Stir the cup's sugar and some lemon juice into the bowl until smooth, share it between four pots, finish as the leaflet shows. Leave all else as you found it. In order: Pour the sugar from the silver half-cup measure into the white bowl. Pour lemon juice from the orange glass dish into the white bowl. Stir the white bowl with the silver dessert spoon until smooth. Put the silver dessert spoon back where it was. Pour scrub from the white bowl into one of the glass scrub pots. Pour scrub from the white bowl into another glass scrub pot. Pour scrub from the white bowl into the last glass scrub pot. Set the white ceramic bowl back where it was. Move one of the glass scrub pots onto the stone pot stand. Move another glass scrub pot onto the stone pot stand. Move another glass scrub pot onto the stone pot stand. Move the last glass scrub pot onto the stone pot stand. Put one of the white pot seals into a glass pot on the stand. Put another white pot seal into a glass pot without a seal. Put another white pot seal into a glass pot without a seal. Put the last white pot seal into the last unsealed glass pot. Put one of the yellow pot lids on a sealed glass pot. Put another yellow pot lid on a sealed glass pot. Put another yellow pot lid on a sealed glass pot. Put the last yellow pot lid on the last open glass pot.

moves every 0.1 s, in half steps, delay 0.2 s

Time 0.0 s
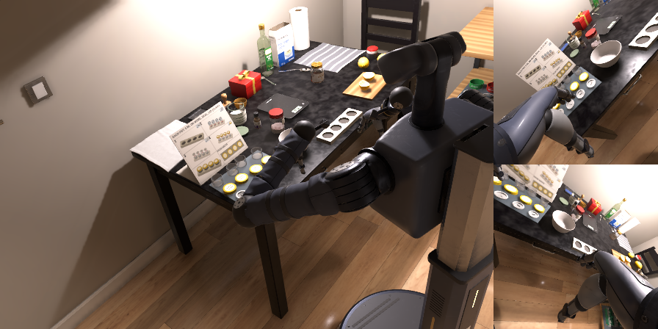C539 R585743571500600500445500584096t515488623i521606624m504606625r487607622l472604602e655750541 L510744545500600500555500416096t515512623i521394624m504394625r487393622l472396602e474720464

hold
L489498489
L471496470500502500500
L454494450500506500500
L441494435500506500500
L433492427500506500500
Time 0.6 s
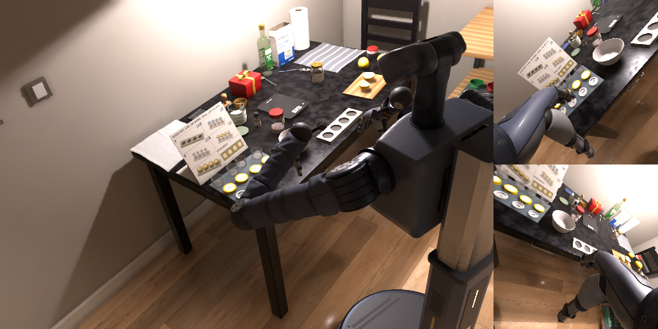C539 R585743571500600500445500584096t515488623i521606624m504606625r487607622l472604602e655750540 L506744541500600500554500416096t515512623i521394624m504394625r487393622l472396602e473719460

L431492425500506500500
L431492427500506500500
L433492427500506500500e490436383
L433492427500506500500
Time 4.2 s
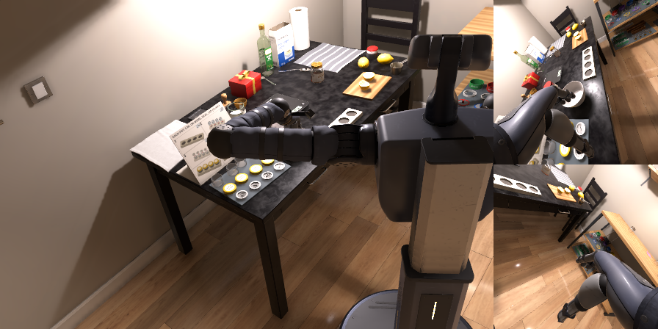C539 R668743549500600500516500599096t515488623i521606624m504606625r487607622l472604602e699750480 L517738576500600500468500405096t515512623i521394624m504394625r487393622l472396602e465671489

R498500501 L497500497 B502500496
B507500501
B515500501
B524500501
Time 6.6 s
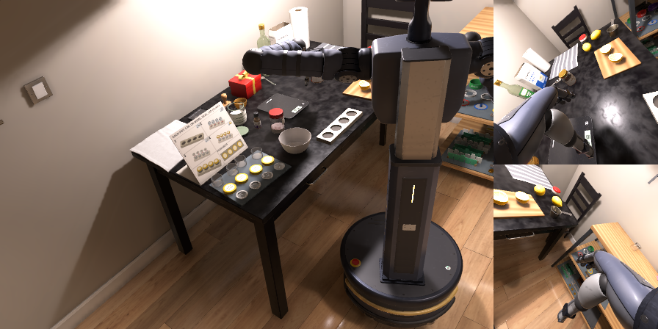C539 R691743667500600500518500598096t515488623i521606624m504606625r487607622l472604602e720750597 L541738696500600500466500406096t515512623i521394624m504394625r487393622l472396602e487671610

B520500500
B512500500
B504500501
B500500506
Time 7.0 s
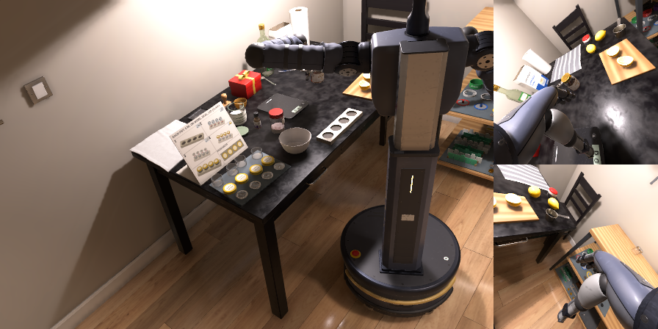C539 R692743676500600500518501598096t515488623i521606624m504606625r487607622l472604602e722750605 L542738705500600500466500406096t515512623i521394624m504394625r487393622l472396602e488671618

B499500515
B500500525
R499500502 L498500501 B500500535
B500500543
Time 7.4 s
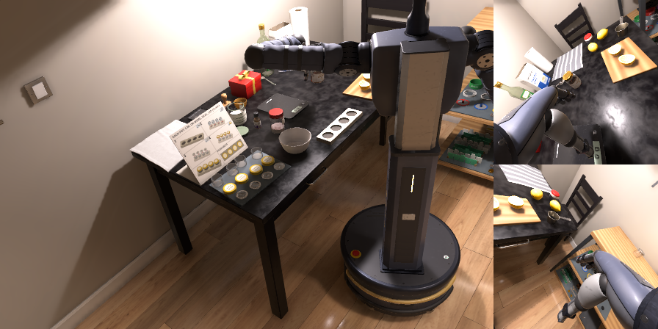C539 R690742678500600500515500599096t515488623i521606624m504606625r487607622l472604602e722750608 L539738703500600500469500405096t515512623i521394624m504394625r487393622l472396602e488671616

L498500499 B500500551
B500500558
R498500501 L499500498 B500500565
R498500501 L499500498 B500500570
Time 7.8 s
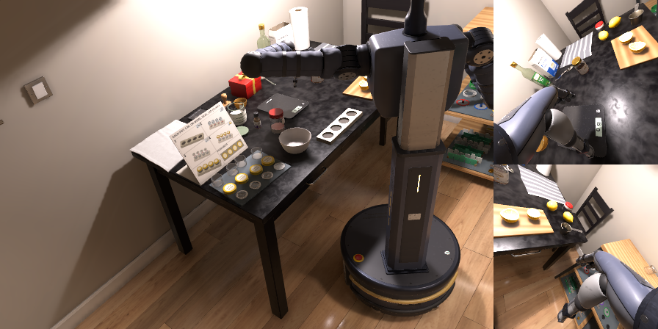C539 R673743688500600500499500600096t515488623i521606624m504606625r487607622l472604602e715750625 L520738688500600500484500401096t515512623i521394624m504394625r487393622l472396602e484670593

B500500574
L499500498 B500500577
B500500580
B500500581
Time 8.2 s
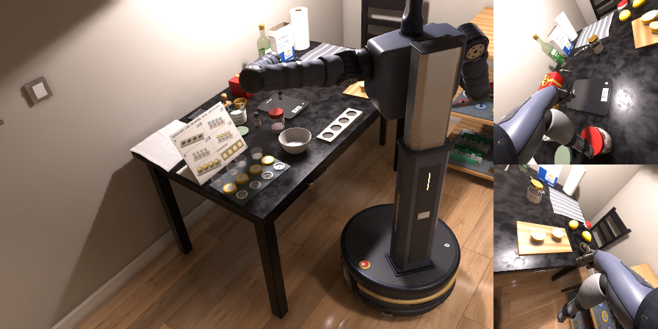C539 R648743696500600500477500597096t515488623i521606624m504606625r487607622l472604602e703750645 L499738663500600500506500400096t515512623i521394624m504394625r487393622l472396602e485670562

B500500581
B500500580
B500500578
B500500574
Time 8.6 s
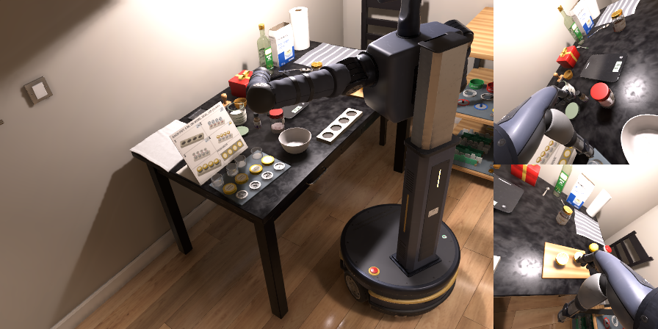C539 R623743699500600500456500590096t515488623i521606624m504606625r487607622l472604602e691750659 L485738634500600500528500404096t515512623i521394624m504394625r487393622l472396602e491670537

B500500569
B500500564
B500500557
L501500502 B500500550
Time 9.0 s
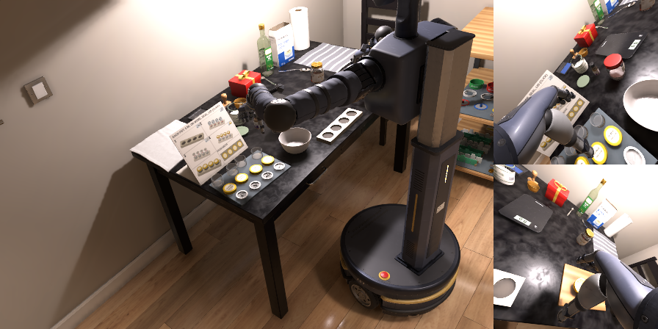C539 R595743696500600500436500577096t515488623i521606624m504606625r487607622l472604602e667750674 L476738600500600500550500413096t515512623i521394624m504394625r487393622l472396602e508670503

B500500542
B500500533
R502500501 B500500524
L501498502 B500500514
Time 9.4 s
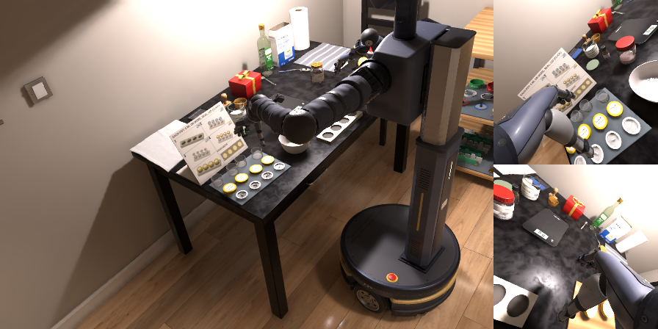C539 R580743691500600500426500568096t515488623i521606624m504606625r487607622l472604602e655750679 L475738581500600500561500421096t515512623i521394624m504394625r487393622l472396602e519670489

R502500501 L501498504
hold
L501500502
hold
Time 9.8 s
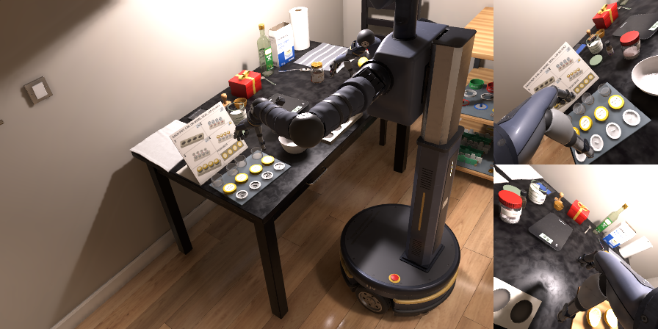C539 R577742691500600500425500566096t515488623i521606624m504606625r487607622l472604602e652750680 L475738577500600500563500422096t515512623i521394624m504394625r487393622l472396602e521670486

hold
hold
R500504500 L500498500
R500510500e500510500 Le502508499
R500518500e498520501 Le503516497
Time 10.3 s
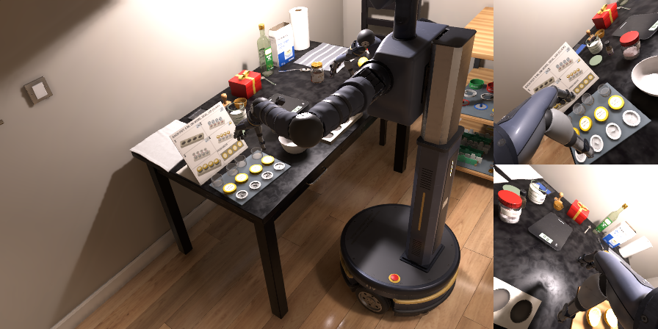C539 R578743691500600500425500566096t515488623i521606624m504606625r487607622l472604602e653750680 L475738578500600500563500422096t515512623i521394624m504394625r487393622l472396602e521671487

R500524500e499526502 Le505522497
R500528500e499530502 Le505524497
R500532500e498534501 Le505528497
R500536500e500538500 Le505532497
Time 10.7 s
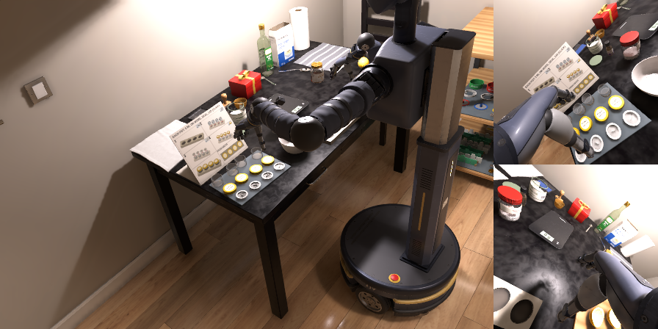C539 R578747691500600500425500566096t515488623i521606624m504606625r487607622l472604602e653754680 L475738577500600500563500422096t515512623i521394624m504394625r487393622l472396602e522673486

R500540500e500540500 Le505534497
R500542500e500542500 L500498500e503538497
R500540500e500542500 Le503540497
R500538500e498540501 Le502540499
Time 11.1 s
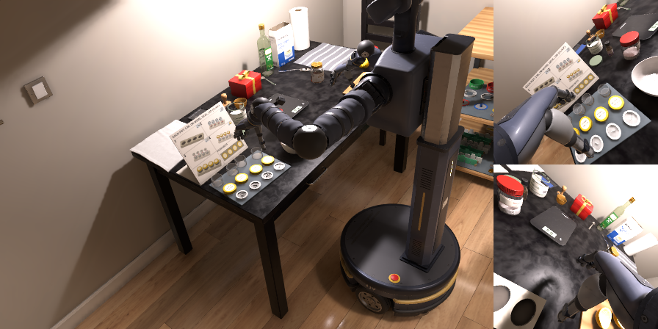C539 R578756691500600500425500566096t515488623i521606624m504606625r487607622l472604602e653762680 L475738577500600500563500422096t515512623i521394624m504394625r487393622l472396602e523680486

R500534500e498538501 L500500500e500538500
R500530500e498532501 Le500534500
R500526500e501526502 Le498530501
R502522499e502522501 Le498524501
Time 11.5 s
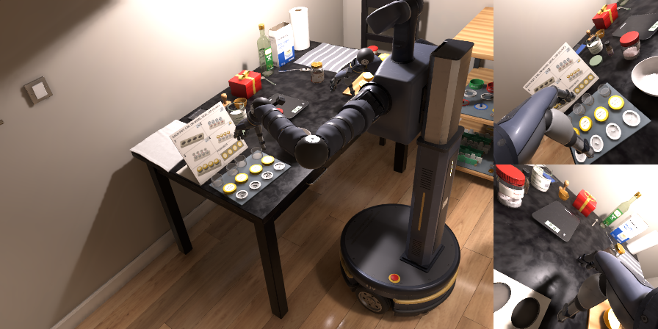C539 R578764691500600500425500566096t515488623i521606624m504606625r487607622l472604602e653771680 L475738577500600500563500422096t515512623i521394624m504394625r487393622l472396602e523689485

R502514501e502514499
R500508500e500508500 L500502500
Re500502500
R500500500
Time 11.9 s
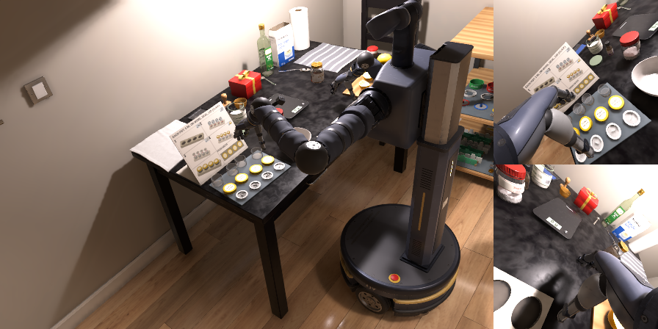C539 R578767691500600500425500566096t515488623i521606624m504606625r487607622l472604602e653775680 L475738577500600500563500422096t515512623i521394624m504394625r487393622l472396602e523694485

hold
hold
R522500519497502503500t500501501i500499501m500498500r500498500l500499501
R545498538492504508500t500510501i500490501m500490500r500490500l500493504e573488501
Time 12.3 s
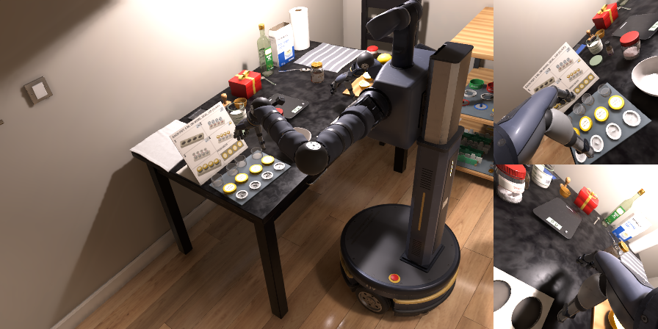C539 R578768691500600500425500566096t515488623i521606624m504606625r487607622l472604602e653776680 L475738577500600500563500422096t515512623i521394624m504394625r487393622l472396602e523694485

R564496555489504513500t500505501i500497501m500498500r500494500l500496502e605476499
R578496566488506516500t500517503i500491502m500494500r500492500l500494503e606480480
R583496571486506516500t500503500i500496500m500495500e587492462
R583496571486506516500t500511501i500494501m500496500r500497500e563498458
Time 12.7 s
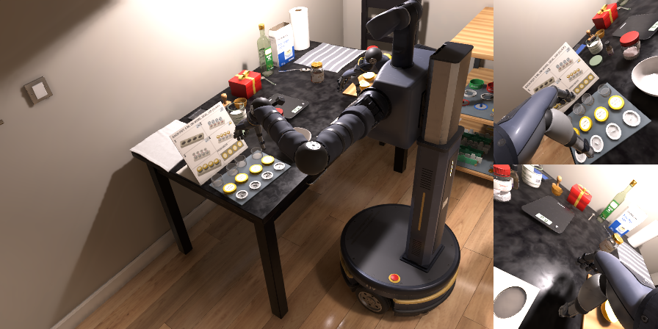C539 R590767701491599492427499568089t515496625i521600626m504601625r488599622l472597606e672772679 L475738578500600500563500422096t515512623i521394624m504394625r487393622l472396602e523694485

R581494574488508516500t500496499i500502499m500498500e546500461
R583496573488508516500t500503500i500499500m500498500e531498469
R583496573485506514500t500512500i500494500m500495500e522498480
R583496571485506514500t500499500i500501500m500499500
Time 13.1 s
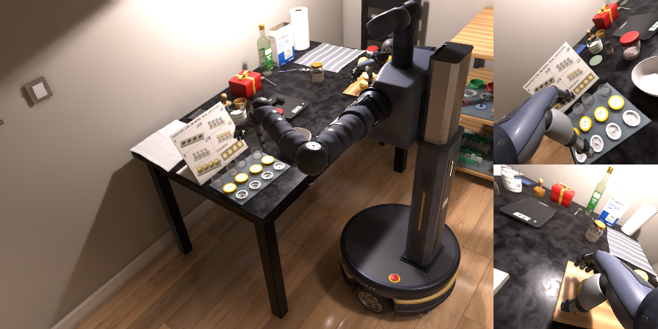C539 R605766715480597484430497572079t515502625i521595626m504596625r488596622l472595607e681772672 L475738577500600500563500422096t515512623i521394624m504394625r487393622l472396602e523694485

R581496572485508514500t500493499i500502499
R583498571487508514500
R583496571488506516500t500495499
R581496572486506516500
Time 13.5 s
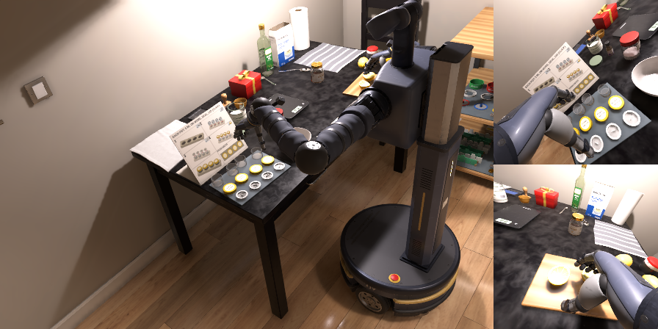C539 R623765730468591475434498575079t515501625i521595626m504595625r488596622l472595607e685771670 L475738578500600500563500422096t515512623i521394624m504394625r487393622l472396602e523694485

R581496572485508514500
R583496571487508514500
R583496571487506514500
R583498571487506514500
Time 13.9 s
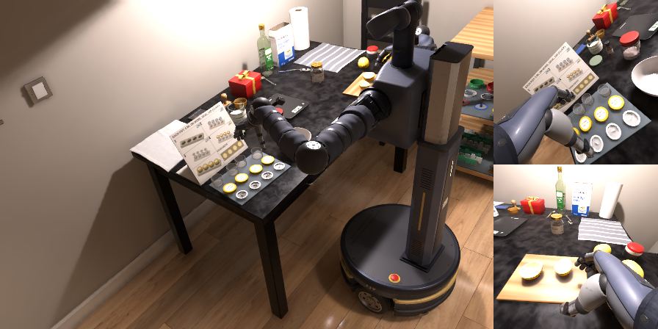C539 R643763747454582466439498579082t515499624i521595625m504595625r488596622l472595607e688764677 L475738578500600500563500422096t515512623i521394624m504394625r487393622l472396602e523694485

R581498572485506514500
R576500567487506514500
R551510544492506508500
R526520520497504503500
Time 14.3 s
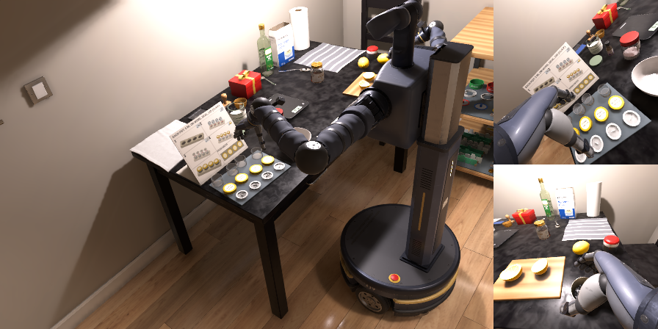C539 R658762760445573461441500581082t515499624i521595625m504595625r488596622l472595607e689756686 L475738578500600500563500422096t515512623i521394624m504394625r487393622l472396602e523694485

R508516506
R501506502
hold
hold
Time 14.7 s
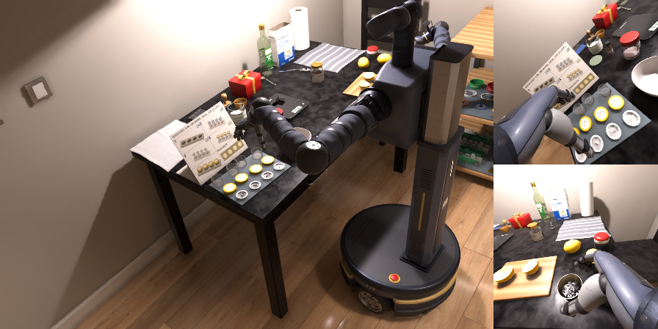C539 R663765764442571460443500582082t515499624i521595625m504595625r488596622l472595607e690750690 L475738577500600500563500422096t515512623i521394624m504394625r487393622l472396602e523694485

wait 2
R497508497
R495516495
R492524492
R489530490
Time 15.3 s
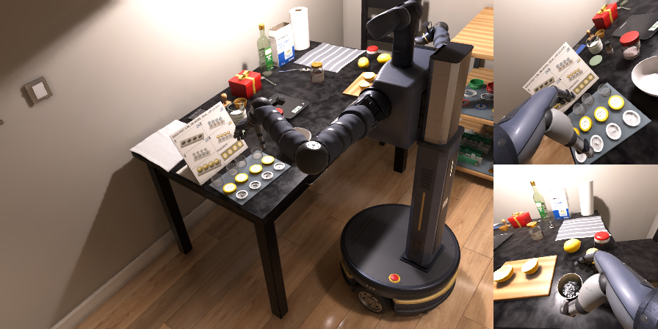C539 R663766764442571460443500582082t515499624i521595625m504595625r488596622l472595607e690750690 L475738577500600500563500422096t515512623i521394624m504394625r487393622l472396602e523694485

R487532491
R487530491
R490524492
R493516496
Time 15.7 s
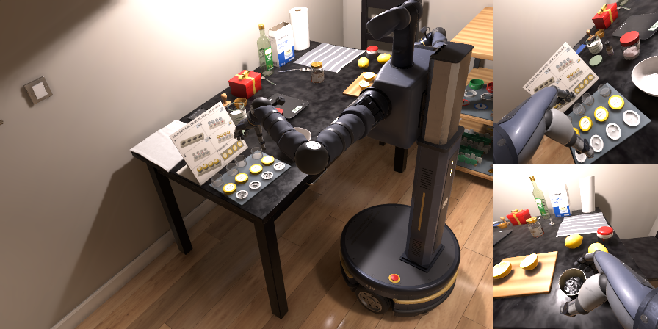C539 R661773762442571460443500582082t515499624i521595625m504595625r488596622l472595607e689754688 L475738578500600500563500422096t515512623i521394624m504394625r487393622l472396602e523694485

R495508497
hold
R500500500
hold
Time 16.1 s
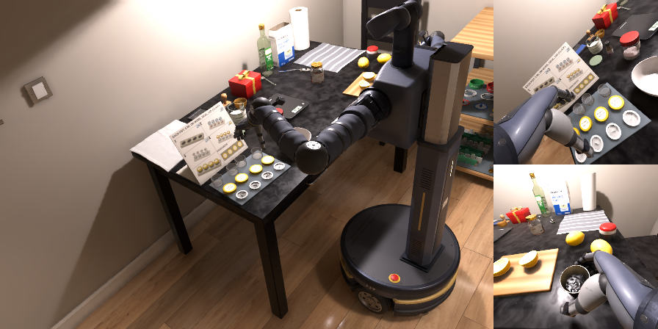C539 R659776761442571460443500582082t515499624i521595625m504595625r488596622l472595607e688757686 L475738578500600500563500422096t515512623i521394624m504394625r487393622l472396602e523694485

Rt500505500i500495500m500496500r500496500l500496502
Rt500512500i500487500m500488500r500488500l500488502
Rt500512500i500487500m500488500
Rt500512500i500493500m500488500r500488500l500488500
Rt500511500i500505500m500488500r500488500l500495500
Rt500501500i500501500m500493500r500493500
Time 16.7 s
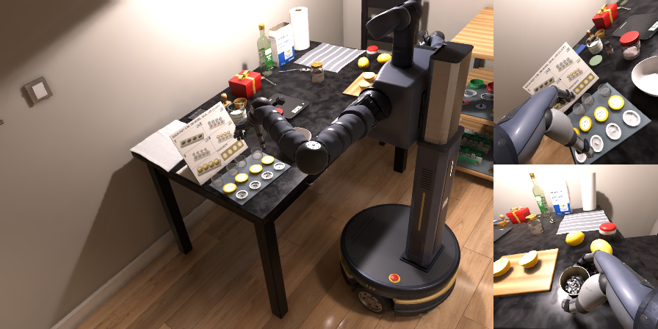C539 R659776761442571460443500582062t515508624i521584625m504585625r488586622l472584609e688757686 L475738578500600500563500422096t515512623i521394624m504394625r487393622l472396602e523694485

Rt500506500i500494500m500499499
Rt501515498i500487499m500498498
Rt501523497i500487499m500497499
Rt501521497m500495499
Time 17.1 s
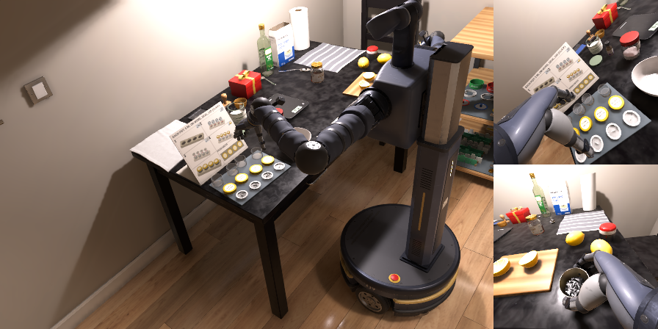C539 R659776761442571460443500582057t515511625i521584625m504580626r488576622l472579609e688757686 L475738578500600500563500422096t515512623i521394624m504394625r487393622l472396602e523694485

Rt501522497i499486499m500491499r500497500l500497500
Rr500496499
Rt502522496r500497499
Ri500486498r500497499l500498500
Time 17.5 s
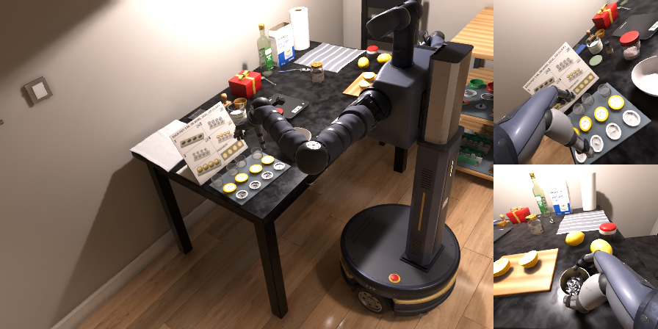C539 R659776761442571460443500582053t515514624i521582625m504582625r488577622l472579609e688757686 L475738578500600500563500422096t515512623i521394624m504394625r487393622l472396602e523694485

hold
hold
R500496500
R500482500
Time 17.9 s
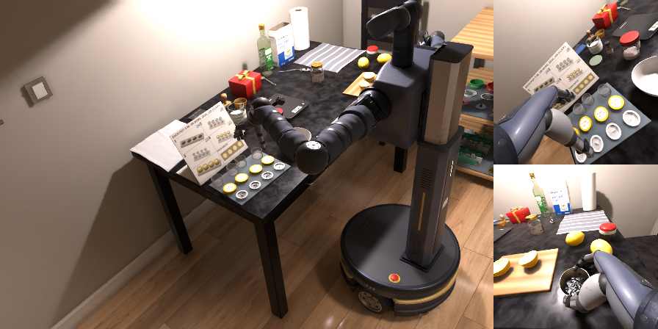C539 R659776761442571460443500582053t515513625i521581625m504580625r487575621l472575609e688757686 L475738578500600500563500422096t515512623i521394624m504394625r487393622l472396602e523694485

R497462497500498500500
R481446482502494501500
R462440467506490500500
R441452449509484502500
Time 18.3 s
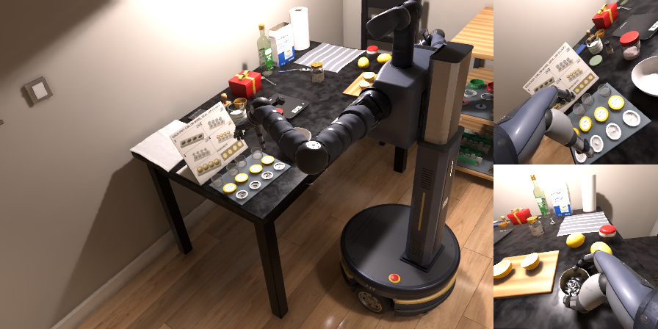C539 R658770761442571460442500582053t515513625i521581625m504580625r487575621l472575609e688756686 L475738578500600500563500422096t515512623i521394624m504394625r487393622l472396602e523694485

R427464436511478501500e497528474
R420472430513476501500e504524470
R419474428513476503500e499522473
R419478428511478503500
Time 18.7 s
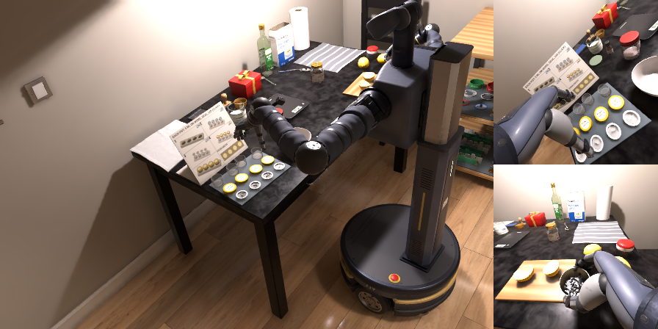C539 R645761749448574458432494573052t515513625i521580625m504580625r487575621l472575609e688761681 L475738578500600500563500422096t515512623i521394624m504394625r487393622l472396602e523694485

R417482429511478503500
R415486429513476503500
R417490429513476503500
R417492429513478503500
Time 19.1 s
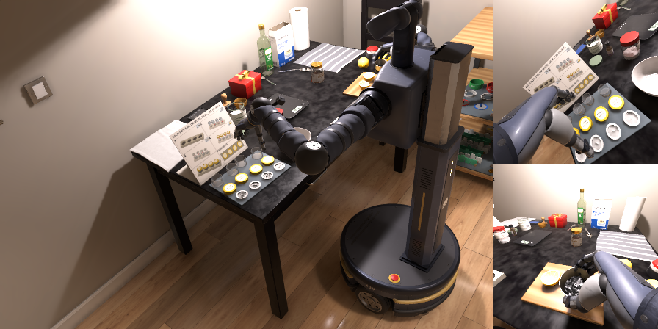C539 R630757736453577457422487562052t516513625i521580625m504580625r487575621l472575609e686765678 L475738578500600500563500422096t515512623i521394624m504394625r487393622l472396602e523694485

R417492429513478503500
R417494429513476503500
R417496427513476501500
R417494427513478503500
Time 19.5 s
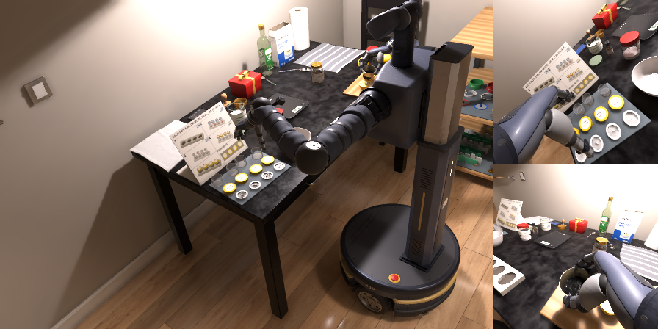C539 R612755720460581458413481546052t516513625i521580625m504580625r487575621l472575609e681769676 L475738578500600500563500422096t515512623i521394624m504394625r487393622l472396602e523694485

R417494429513478503500e461512510
R417494429513476503500e457510516
R417496429513476503500e453506519
R417496429513478503500e449504520
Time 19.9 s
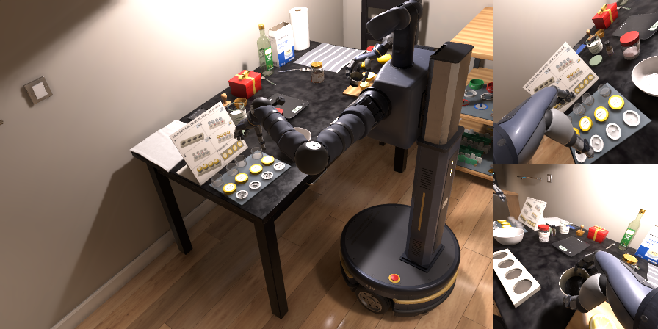C539 R594754704467585460407476527052t516513625i521580625m504580625r487575621l472575609e675772677 L475738577500600500563500422096t515512623i521394624m504394625r487393622l472396602e523694485

R417494429513478503500e440502522
R417494429513478503500e431502522
R417496429513478503500e425500520
R417496427513478503500e417498516
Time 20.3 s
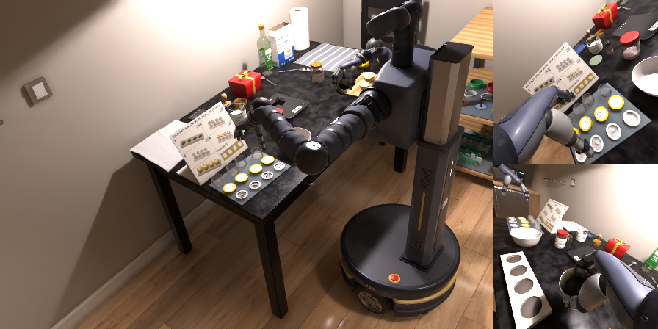C539 R574753687473589463404474505052t516513625i521580625m504580625r487575621l472575609e660773683 L475738577500600500563500422096t515512623i521394624m504394625r487393622l472396602e523694485

R415494427513478503500e409496509
R415494427513478501500e406494504
R417496429513478501500e405490500
R417496429513478503500e405488494
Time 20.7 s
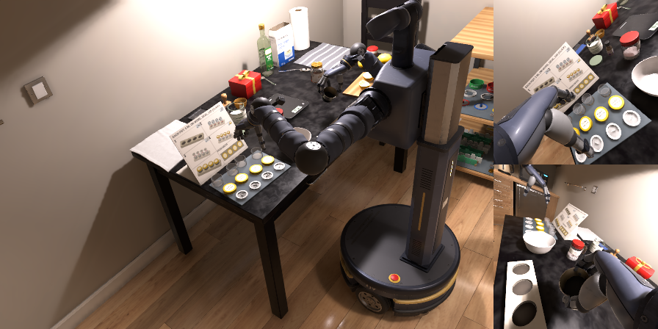C539 R558753673478592468404473489052t516513625i521580625m504580625r487575621l472575609e646772685 L475738578500600500563500422096t515512623i521394624m504394625r487393622l472396602e523694485

R415496429515478502500e404484488
R415496427515478502500
R417494427513476503500e414466494
R417494427513476503500e423446514
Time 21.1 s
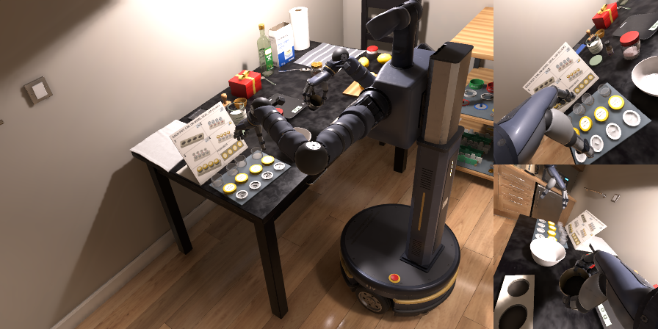C539 R540752658483595474408475470052t516513625i521580625m504580625r487575621l472575609e625769685 L475738578500600500563500422096t515512623i521394624m504394625r487393622l472396602e523694485

R417496427513478503500e426430526
R415496429513478503500e425420522
R418496433513478503500e422426502
R434498445511484503500e433450482
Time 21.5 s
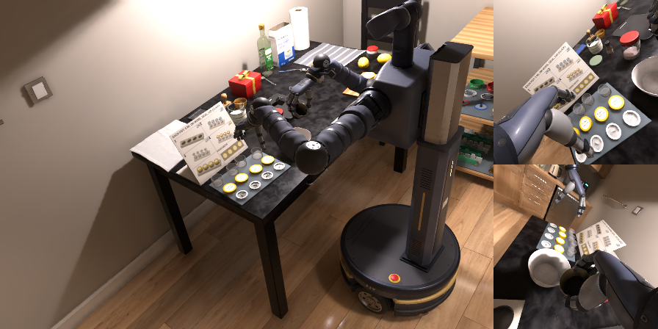C539 R522751642486597481415478451052t516513625i521580625m504580625r487575621l472575609e607758686 L475738578500600500563500422096t515512623i521394624m504394625r487393622l472396602e523694485

R452498461507488502500e452472475
R474498480
Rt500523496
hold
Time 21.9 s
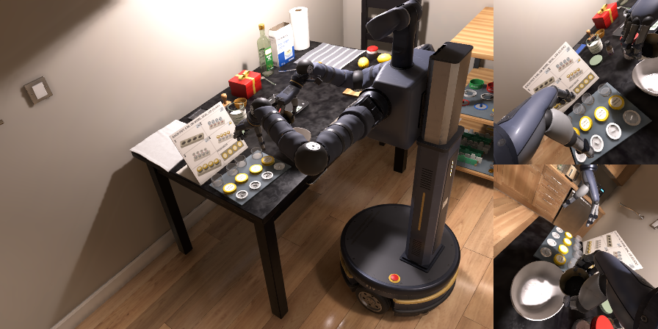C539 R507750629487598487424482438052t516513625i521580625m504580625r487575621l472575609e592746684 L475738577500600500563500422096t515512623i521394624m504394625r487393622l472396602e523694485

hold
hold
hold
hold
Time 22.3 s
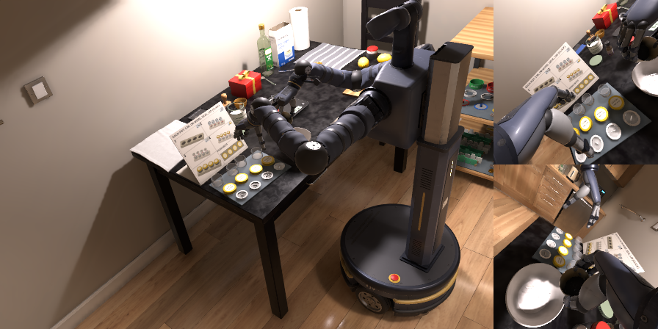C539 R507751629487598486424481438052t515513625i521580625m504580625r487575621l472575609e592746684 L475738578500600500563500422096t515512623i521394624m504394625r487393622l472396602e523694485

R497504503512500513500
R497510505523500525500
R502510499526500528500
R507508496524500527500
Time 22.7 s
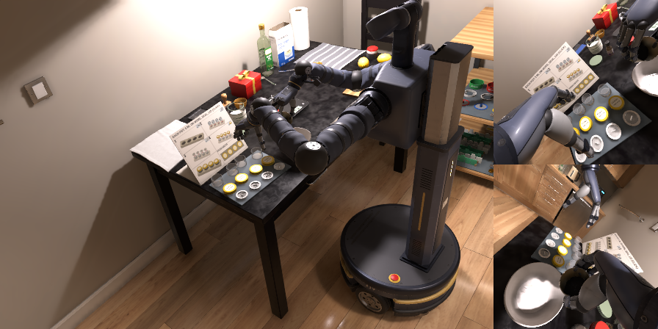C539 R506751629480598492425480437052t515513625i521580625m504580625r487575621l472575609e593747684 L475738578500600500563500422096t515512623i521394624m504394625r487393622l472396602e523694485

R511508493524500527500
R510508491524500529500
R510510491524498529500
R512512491522498529500
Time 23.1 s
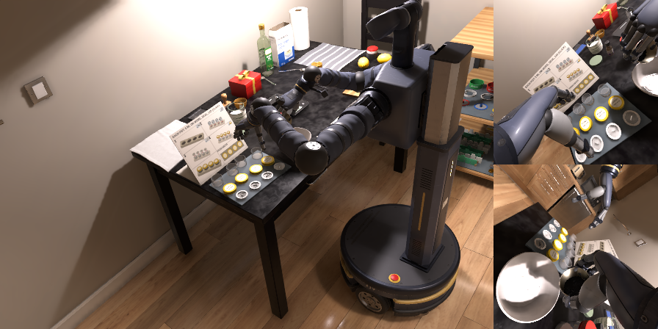C539 R507753629461591510429477433052t515513625i521580625m504580625r487575621l472575609e598751686 L475738577500600500563500422096t515512623i521394624m504394625r487393622l472396602e523694485

R510512491522500529500
R510512491524500527500
R510510491524500527500
R512510491524500529500
